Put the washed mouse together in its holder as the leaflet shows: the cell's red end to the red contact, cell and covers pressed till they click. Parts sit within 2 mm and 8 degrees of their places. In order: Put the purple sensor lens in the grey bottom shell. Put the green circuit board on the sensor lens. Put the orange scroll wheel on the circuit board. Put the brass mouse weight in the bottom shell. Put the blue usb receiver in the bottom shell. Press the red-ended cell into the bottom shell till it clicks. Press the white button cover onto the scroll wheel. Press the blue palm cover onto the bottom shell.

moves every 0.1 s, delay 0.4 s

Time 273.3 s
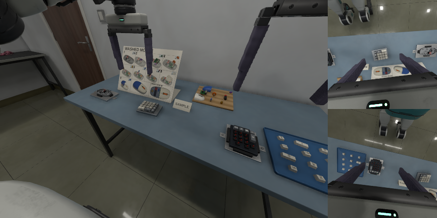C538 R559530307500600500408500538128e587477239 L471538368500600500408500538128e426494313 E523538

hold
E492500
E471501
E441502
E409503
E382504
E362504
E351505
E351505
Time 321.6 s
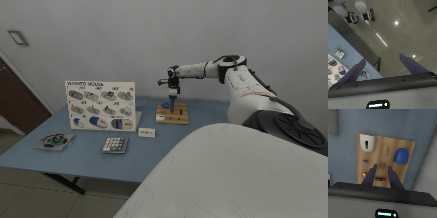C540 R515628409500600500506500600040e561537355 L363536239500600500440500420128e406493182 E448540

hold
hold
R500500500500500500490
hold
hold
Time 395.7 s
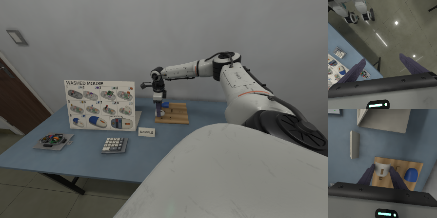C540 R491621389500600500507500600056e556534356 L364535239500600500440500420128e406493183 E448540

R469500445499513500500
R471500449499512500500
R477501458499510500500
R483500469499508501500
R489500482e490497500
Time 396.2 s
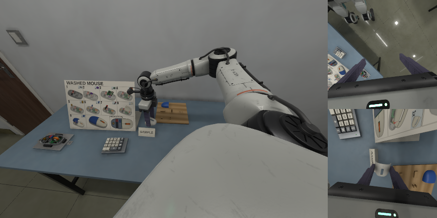C540 R477620363500600501528499596056e548531357 L364535239500600500440500420128e406493183 E448540

R495500491500502500500e492495499
R499500497500501500500
hold
hold
hold
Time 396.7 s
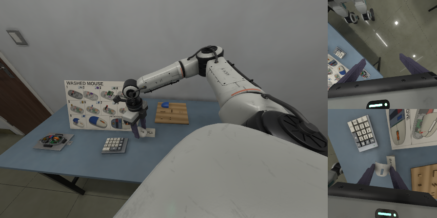C540 R469621348500600500540500592056e539529357 L363535239500600500440500420128e406493183 E448540

B501500501
B503500507
B507500518
B513500532
R498500499 L499501499 B519501544
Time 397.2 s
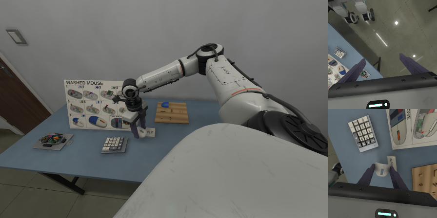C540 R469620348500600500540500592056e540529357 L364534239500600500440500420128e406493183 E448540

L498501499 B523501554
R498500500 B526502563
R499500500 L500500499 B528502569
B530502572
B530502573
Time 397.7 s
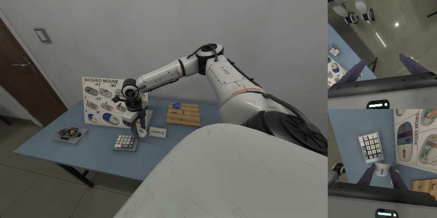C540 R468620348500600500540500592056e539529356 L364534239500600500440500420128e406493182 E448540

B530502573
L500500499 B528502569
B526501563
B522501554
R501500500 B518501544
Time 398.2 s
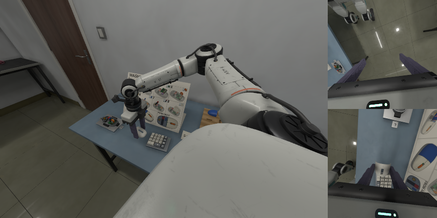C540 R468620348500600500540500592056e539529356 L364534239500600500440500420128e406493182 E448540

L501499500 B513501533
L501499501 B508500520
R501500500 B503500508
R502500501
L501500501
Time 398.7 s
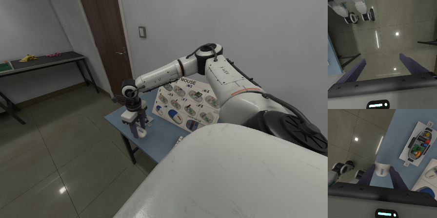C540 R468620348500600500540500592056e539529356 L364534239500600500440500420128e406493182 E448540

hold
hold
hold
hold
R500500502
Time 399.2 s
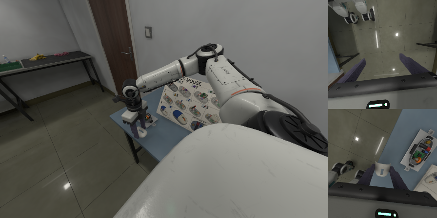C540 R469620348500600500540500592056e540529357 L364534239500600500440500420128e406493183 E448540

R501500506500501500500
R502500516500504500500
R503500527500506500500
R504500540500509500500
R506501549500511500500
R506503553501511500500
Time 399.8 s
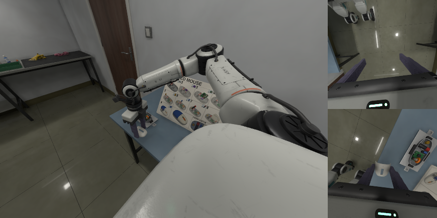C540 R469620350500600500541500591056e540529357 L364534239500600500440500420128e406493183 E448540

R505505552501511500500
R504505544501510500500
R503504533501507500500
R502502519501504500500
R501500508
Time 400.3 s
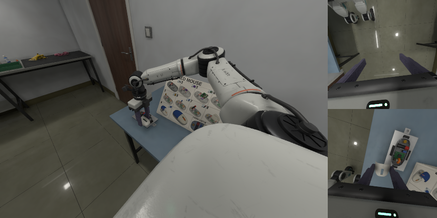C540 R471621374500600500557500582056e540532357 L364534239500600500440500420128e406493183 E448540

R500500503
hold
hold
R500500500
hold
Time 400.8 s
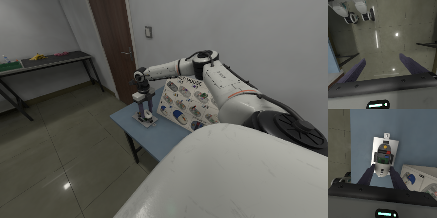C540 R473622387500600500565500576056e538534357 L364534239500600500440500420128e406493183 E448540

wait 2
R499503500
R498506501501500501500
R497508501501499501500e496499500
R498509501
R498508501501499500505
R500508500
R500507500
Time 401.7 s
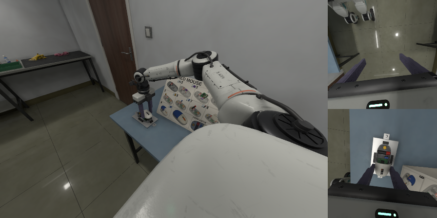C540 R472624387499600501564500577056e537534357 L364534239500600500440500420128e406493183 E448540

R500507500
R500507500
R500507500
R500507500
R500509500
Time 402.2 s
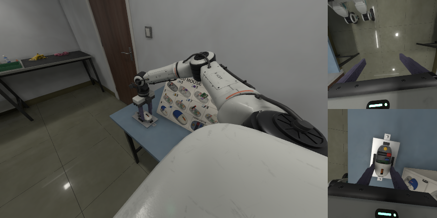C540 R471628388499600502563499577058e536535357 L364534239500600500440500420128e406493183 E448540

R500509500
hold
hold
R501504500499500500500
R501501500499500500510
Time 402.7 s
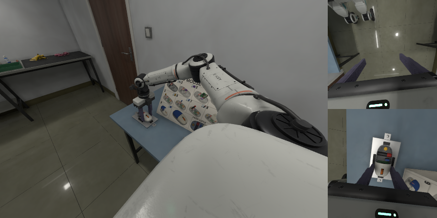C540 R471630388499600502563499577058e535536357 L364534239500600500440500420128e406493183 E448540

R500500500
R500500500
hold
hold
hold
hold
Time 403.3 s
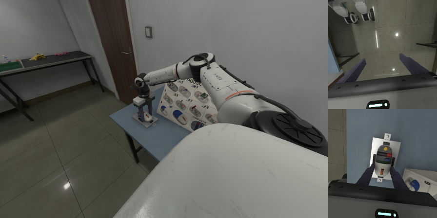C540 R472630388499600502563499577058e536536357 L364534239500600500440500420128e406493183 E448540

hold
R500497500
R500492500
R500481500
R502469501
R510458504499498500500
R519451508499497500500
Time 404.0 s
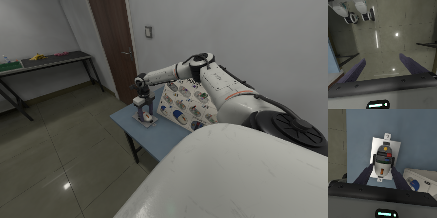C540 R472629388499600501563500577068e536535357 L364534239500600500440500420128e406493183 E448540

R524448511500496500500
R525448511500495500500
R517448507499496499500e511483496
R508447503e501481496
R502447501e496481496
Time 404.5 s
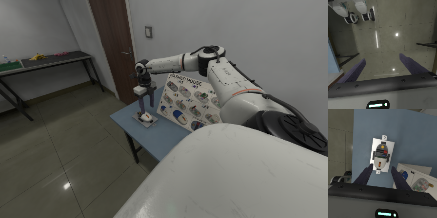C540 R477608390498600501561500579068e546528356 L364534239500600500440500420128e406493183 E448540

R500448500
R500448500
R500449500
R500455499
R500465499
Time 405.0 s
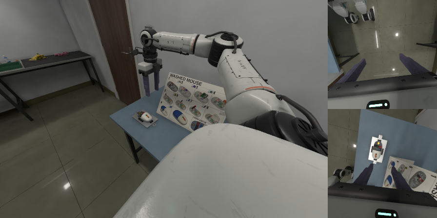C540 R483579393498600501557500582068e548519354 L364535239500600500440500420128e406493183 E448540

R500478500
R500489501
R500496501
hold
hold
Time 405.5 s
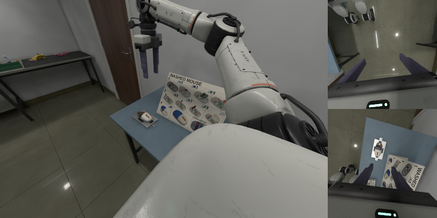C540 R483555393499600500557500582068e543511352 L364535239500600500440500420128e406493183 E448540

B498500496
B494500486
B488500471
R503500500 L502499501 B482501457
B477501445
